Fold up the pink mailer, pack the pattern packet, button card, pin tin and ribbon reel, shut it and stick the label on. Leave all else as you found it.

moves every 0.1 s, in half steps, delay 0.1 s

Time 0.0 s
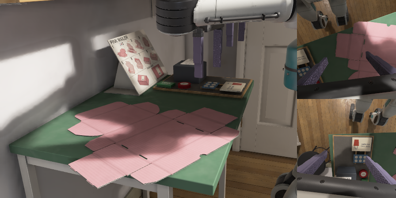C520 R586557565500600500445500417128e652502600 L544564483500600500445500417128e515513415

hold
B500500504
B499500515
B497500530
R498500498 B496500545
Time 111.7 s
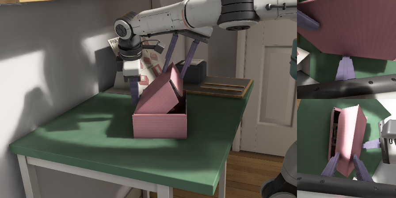C520 R516567486464593504407464511046e564493554 L486587485500594534502534406000e546513418

R504542502
R504538502
R508534500500500498530
R516528500
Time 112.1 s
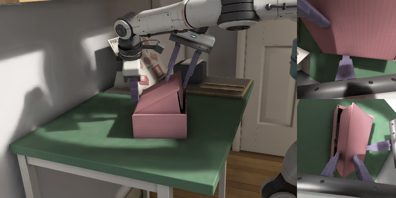C520 R518574486464593504407464511047e563497554 L486587484500594534502534406000e546513418

R524520498
R520512498
R510506500
R504512500
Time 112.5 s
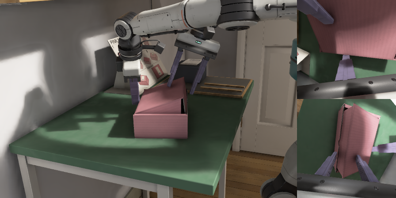C520 R522578486465594504407465511075e563499555 L486587485500594534502534406000e546513418

R506524500
R508532498
R508536498
R504534500
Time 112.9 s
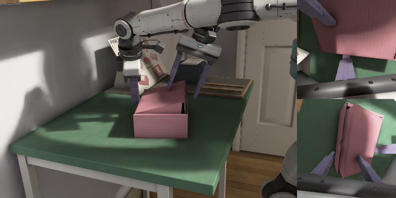C520 R523582486465593504407464511076e562501554 L486587485500594534502534406000e546513418

R502530500
R502518500
R500508500
hold
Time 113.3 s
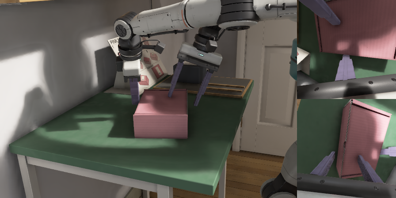C520 R524587486465594504407465511076e562504554 L486587485500594534502534406000e546513418

hold
R506460514e510468514 L496464474496504500510
R512422532500498500497 L496432446492508500513
R516426560500488500500 L504434422492510502500e494444436
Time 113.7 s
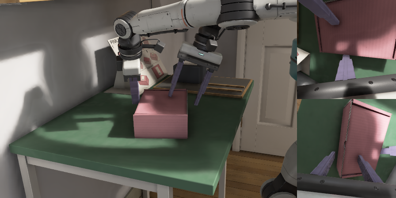C520 R524585487465594504407465511076e563501555 L486585483501594533501533406000e546511417

R519456588500476498494 L517458410490510500514
R519476602500472496500 L521474400490510500500
R521486604500472496491 L525480398490510500506
R521490604502474498500 L525482396490510498500
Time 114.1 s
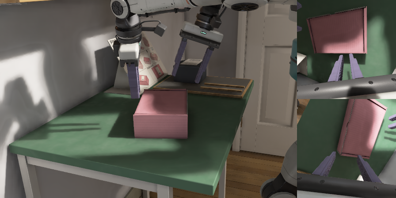C520 R528573504466594498406465497070e576496575 L488574464502596527493527404020e546500400

R521492604502474498497 L525484404492508498500
R519492604502472496500 L514490442494506498500
R519490604502472496500 L506498480
R519490606502474498500
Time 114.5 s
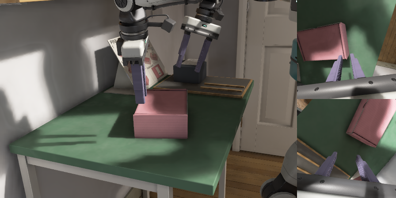C520 R533571527468594492408467478064e598500593 L493570445503598521488521403026e549496385

R521490606502474498495
R521492604502472498500
R521496604502470498497
R523502602502468496500
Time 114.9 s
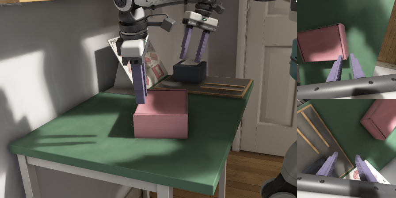C520 R538569550471595486414468460059e619505602 L493570445504598520488521403026e549496385

R525506600502464496500
R525508600504462498500
R525508598504462498495
R525508598504462498500
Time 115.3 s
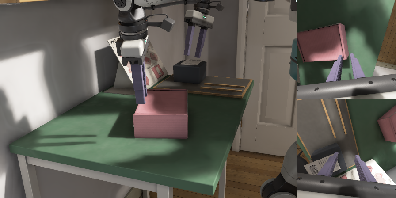C520 R543569572477595480427470438056e631509603 L493570445504598520488521403026e549496386

R523508598504462498497
R523510596504462498500
R523510590504466498500
R516510562502476498500
